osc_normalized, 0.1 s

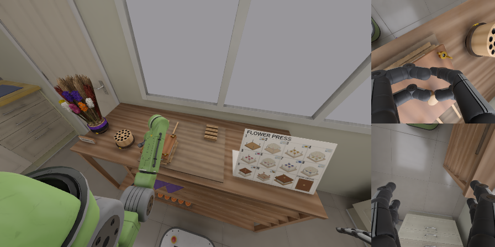R 237 -553 153, 0 0 -100, 98 22 0, 126, tips 18 -74 147, 18 74 147, -18 74 147, -18 -74 147. L 479 346 122, 3 41 -91, 48 79 38, 0, tips 0 0 147, 18 -11 108, -18 -11 108, -18 11 109. Base. Camera 112 20 752, 69 18 -70, 25 -97 0

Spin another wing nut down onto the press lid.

[0.000, 0.000, 0.000, 0.000, 0.000, 0.000, -1.00, 0.000, 0.000, 0.000, 0.000, 0.000, 0.000, 0.000, 0.000, 0.000, 0.000, 0.000, 0.000, 0.006, 0.039, 0.006, 0.004, -0.003, 0.045, 1.00, 0.000, 0.000, 0.000, 0.000, 0.000, 0.000, 0.000, 0.000, 0.000, 0.000, 0.000, 0.000, 0.000, 0.000, 0.000]
